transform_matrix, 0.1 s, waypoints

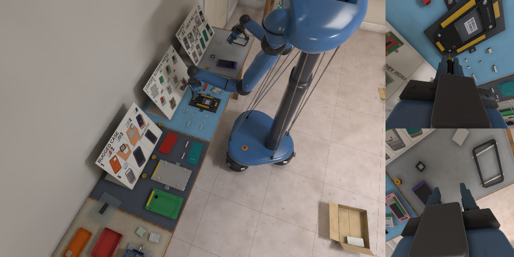R 399 -331 144, 34 -13 -93, -33 -95 1, 50. L 494 212 93, 0 0 -100, -73 69 0, 16. Base. Camera 32 1256 1518, 22 -47 -85, -93 -37 -4
right matrix: 0.882 -0.325 0.341 0.399 -0.300 -0.946 -0.126 -0.331 0.363 0.009 -0.932 0.144; gripper: 0.050
left matrix: -0.685 -0.728 -0.001 0.494 -0.728 0.685 0.000 0.212 0.001 0.001 -1.000 0.093; gripper: 0.016
base: 0.000 0.000 0.000

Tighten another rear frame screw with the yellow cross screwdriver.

right matrix: 0.883 -0.324 0.339 0.399 -0.300 -0.946 -0.125 -0.331 0.361 0.009 -0.933 0.144
left matrix: -0.598 -0.801 -0.002 0.494 -0.801 0.598 0.000 0.212 0.001 0.001 -1.000 0.096; gripper: 0.000
base: 0.000 -0.001 0.000
